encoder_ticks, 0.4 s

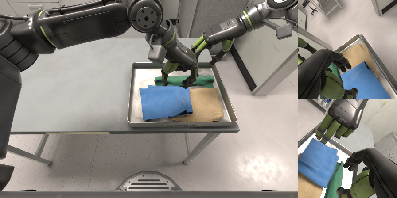R joints 90 55 -80 88 126 -72 -56, 488 -193 1000, 1 14 -99, 6 99 14, 45, tips 15 17 124, 23 77 125, 6 77 125, -10 40 66, -22 39 59. L joints 94 17 -81 101 97 -66 -3, 389 -84 994, 0 8 -100, -5 100 8, 45, tips 15 -17 124, 24 -77 125, 7 -77 125, -10 -40 66, -21 -39 59. Torso joints 370. Base. Head 0 55. Camera 96 -2 1328, 57 0 -82, 0 -100 0
3070,2669,1136,3052,3480,1227,1410,45,15,17,124,23,77,125,6,77,125,-10,40,66,-22,39,59,3114,2242,1124,3195,3147,1293,2013,45,15,-17,124,24,-77,125,7,-77,125,-10,-40,66,-21,-39,59,370,0,0,2048,2048,2672

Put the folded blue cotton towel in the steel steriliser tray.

3115,2711,1121,3117,3409,1262,1578,45,15,17,124,23,77,125,6,78,125,-10,40,65,-21,40,59,3105,2383,1147,3308,3129,1303,2077,45,15,-16,125,24,-77,125,7,-77,125,-10,-40,65,-21,-39,59,370,0,0,2048,2048,2672
